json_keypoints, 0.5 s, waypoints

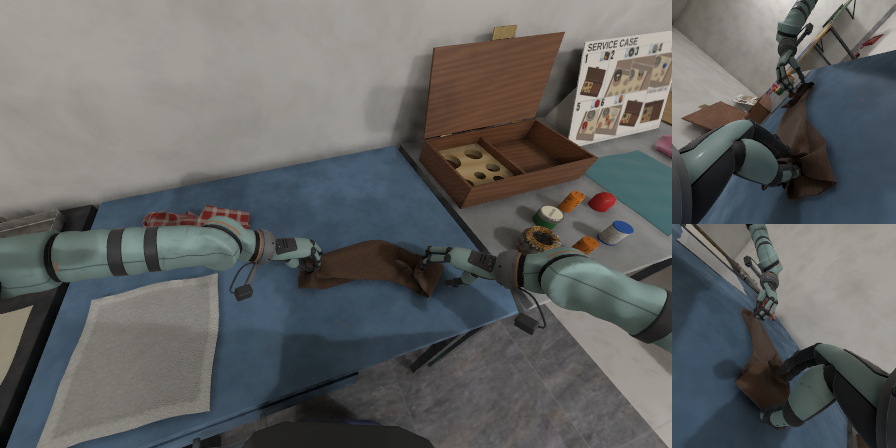R 452 -193 817, 20 32 -93, 50 78 38, 48, tips 12 9 104, 18 70 106, 3 70 105. L 470 67 801, 11 -29 -95, -35 89 -31, 1, tips 13 -31 105, 18 -45 105, 3 -44 106. Base. Head 2 38. Camera 191 2 1284, 64 3 -77, 3 -100 -1
{"right": {"points": [427.8, -230.7, 927.9, 434.7, -219.1, 803.9, 468.7, -166.1, 829.4], "thumb": [12.2, 9.2, 104.5], "index": [18.2, 69.6, 105.6], "middle": [3.2, 69.9, 105.4]}, "left": {"points": [457.0, 101.4, 915.0, 466.7, 76.5, 797.5, 474.1, 57.7, 804.0], "thumb": [13.3, -30.6, 105.0], "index": [18.4, -45.4, 105.4], "middle": [3.3, -43.6, 105.9]}, "base": [0.0, 0.0, 0.000], "head": [0.036, 0.663]}

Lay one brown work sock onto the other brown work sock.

{"right": {"points": [427.6, -229.6, 912.2, 435.9, -216.0, 789.3, 467.2, -167.4, 812.5], "thumb": [12.8, 14.8, 104.3], "index": [18.2, 64.6, 105.6], "middle": [3.2, 64.9, 105.4]}, "left": {"points": [456.8, 101.7, 915.0, 466.6, 76.1, 797.7, 473.6, 58.4, 803.9], "thumb": [14.7, -52.4, 96.3], "index": [16.9, -32.5, 99.5], "middle": [3.5, -35.6, 101.9]}, "base": [0.2, -0.1, 0.000], "head": [0.035, 0.661]}
